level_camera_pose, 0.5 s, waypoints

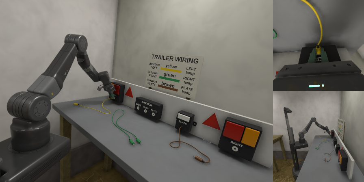R -178 368 1228, 31 88 37, -76 0 66, 14. Base. Camera 436, 3 23 97, 99 -12 0
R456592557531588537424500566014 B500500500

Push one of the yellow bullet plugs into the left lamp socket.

R455592556531588536425500566031
